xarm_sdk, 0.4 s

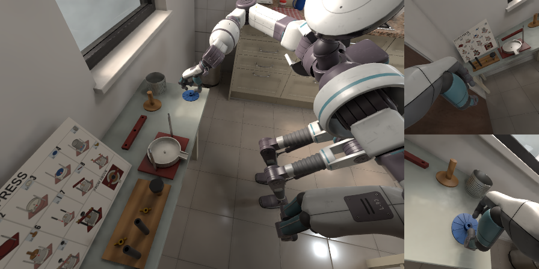R 653 -252 35, 0 1 -100, 93 -36 0, 19, tips 24 30 133, 25 86 135, 8 54 93. L 385 543 331, 0 0 -100, -100 0 0, 28, tips 21 -34 153, 30 -82 155, 6 -82 154. Base. Camera 587 640 715, -1 -64 -77, -100 -2 2
right.set_servo_cartesian([652.6, -251.9, 34.5, -179.7, -0.5, 69.1])
right.set_gripper_position(139)
right.move_thumb(24.1, 30.0, 133.0)
right.move_index(25.3, 85.7, 135.1)
right.move_middle(8.2, 53.9, 92.6)
left.set_servo_cartesian([385.4, 542.9, 331.2, 180.0, 0.0, -90.0])
left.set_gripper_position(202)
left.move_thumb(21.5, -33.5, 152.9)
left.move_index(29.6, -81.9, 154.6)
left.move_middle(5.8, -82.5, 154.3)
base.move(0.0, 0.0, 0.0)

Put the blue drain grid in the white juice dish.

right.set_servo_cartesian([654.4, -251.7, 13.7, -180.0, 0.2, 69.1])
right.set_gripper_position(143)
right.move_thumb(24.0, 29.9, 133.0)
right.move_index(25.1, 85.3, 135.4)
right.move_middle(8.2, 53.9, 92.4)
left.set_servo_cartesian([385.5, 542.9, 331.3, 180.0, 0.0, -90.0])
left.set_gripper_position(201)
left.move_thumb(21.7, -34.2, 153.1)
left.move_index(29.6, -82.1, 154.6)
left.move_middle(6.0, -81.9, 154.1)
base.move(0.0, -0.1, 0.0)
